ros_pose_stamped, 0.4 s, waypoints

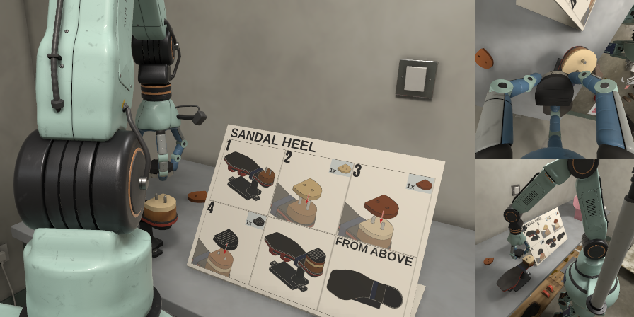R 377 83 174, 0 -1 -100, -86 50 0, 49, tips 0 -32 146, 29 16 146, -29 17 146. Base. Camera -429 -278 497, 92 22 -32, 24 -97 1
pose: {position: {x: 0.3772, y: 0.0830, z: 0.1742}, orientation: {x: 0.499, y: -0.867, z: 0.003, w: 0.002}}
gripper: {position: 0.0495}
thumb: {thumb_x: 0.0000, thumb_y: -0.0320, thumb_z: 0.1461}
index: {index_x: 0.0288, index_y: 0.0160, index_z: 0.1460}
middle: {middle_x: -0.0286, middle_y: 0.0171, middle_z: 0.1463}
base: {forward: 0.0000, left: 0.0000, turn_left: 0.000}

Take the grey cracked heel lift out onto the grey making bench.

pose: {position: {x: 0.4485, y: 0.1049, z: 0.1179}, orientation: {x: 0.503, y: -0.864, z: 0.003, w: 0.001}}
gripper: {position: 0.0348}
thumb: {thumb_x: 0.0000, thumb_y: -0.0028, thumb_z: 0.1328}
index: {index_x: -0.0072, index_y: -0.0021, index_z: 0.1260}
middle: {middle_x: 0.0054, middle_y: -0.0049, middle_z: 0.1253}
